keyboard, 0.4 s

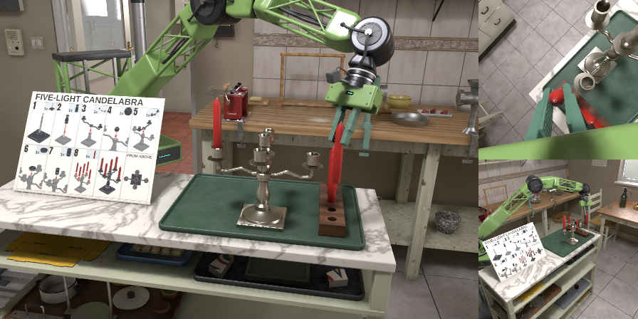R 220 285 891, -32 88 -34, -73 0 68, 19. Base. Camera 511, 0 34 94, 100 -1 0

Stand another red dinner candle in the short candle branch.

> a8 r44 s1 i2 q13 l1 x5
